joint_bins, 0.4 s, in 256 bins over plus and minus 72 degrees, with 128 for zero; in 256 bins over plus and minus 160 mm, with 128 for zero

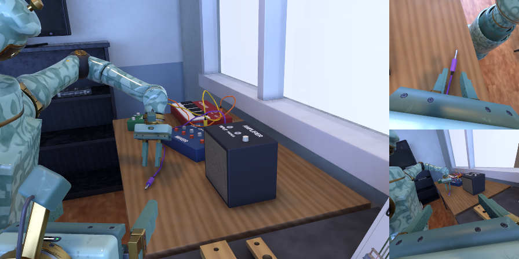R joints 14 31 58 136 -90 119 -64, 323 -297 262, 37 92 -14, 93 -37 0, 110. L joints -45 118 43 109 -74 75 -110, 448 275 58, -21 -41 -89, -90 44 1, 30. Torso joints 193. Base. Camera 350 -649 471, 24 92 -32, 96 -27 -5

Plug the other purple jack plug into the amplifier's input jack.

128 128 128 128 128 128 128 255 119 132 127 131 128 114 135 69 128 128 128 128
